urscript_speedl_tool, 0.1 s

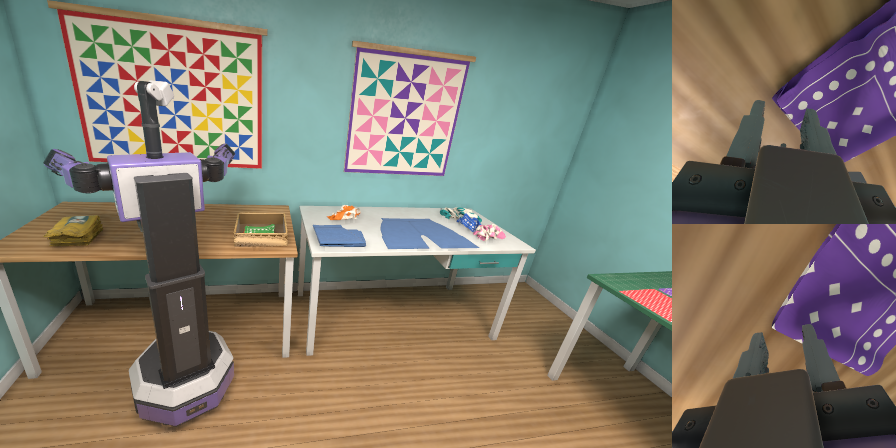R -822 821 1675, -10 99 5, -85 -11 52, 38. L -975 821 1635, 5 99 11, 53 -12 84, 40. Base. Camera 881, 4 39 92, 100 -9 0

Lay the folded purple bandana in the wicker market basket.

speedl(in_tool([0.000, -0.007, 0.030, 0.00, 0.00, 0.00]), a=5) # right
rq_move(152) # right
speedl(in_tool([0.000, 0.007, 0.022, 0.00, 0.00, 0.00]), a=5) # left
rq_move(148) # left
set_base([0.000, 0.000, 0.00])
